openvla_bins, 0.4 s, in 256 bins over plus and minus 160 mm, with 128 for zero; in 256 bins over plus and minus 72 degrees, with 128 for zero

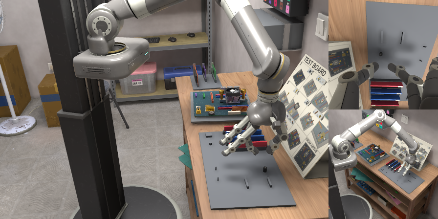R 314 123 1092, 5 89 46, -100 4 3, 23, tips 0 -24 176, 30 123 159, 0 22 178, -30 123 159. Base. Camera 717, -7 -89 -46

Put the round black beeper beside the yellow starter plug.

133 141 125 128 128 128 38 128 128 128 128 128 128 128 128 128 128 128 128 128 128 128
